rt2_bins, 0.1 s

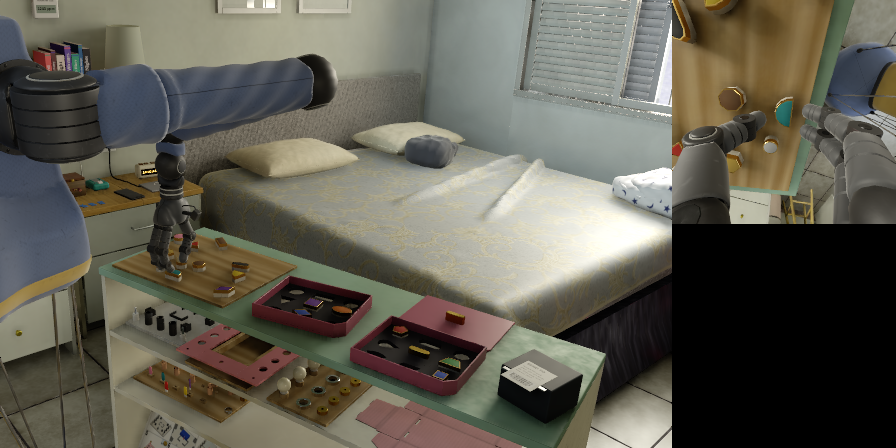R 586 49 63, -1 -1 -100, -100 -8 1, 46, tips 0 -35 177, 15 33 178, -15 33 178. Base. Camera -597 -1172 798, 80 49 -35, 53 -84 5

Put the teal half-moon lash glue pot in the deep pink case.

0 128 129 124 128 128 124 190 128 133 128 128 124 128 128 124 128 128 128 128
